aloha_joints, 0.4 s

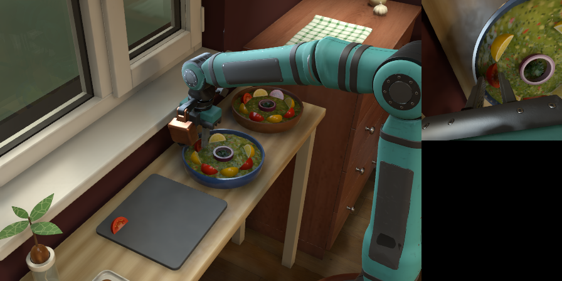R joints -1 1 112 1 64 -100, 658 14 54, 5 1 -100, -98 -18 -5, 27. Camera -127 819 885, 54 -59 -60, -73 -68 0
[-0.019, 0.026, 1.948, 0.016, 1.112, -1.743, 0.24]

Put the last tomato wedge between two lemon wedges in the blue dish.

[-0.028, 0.008, 1.919, 0.015, 1.159, -1.733, 0.34]
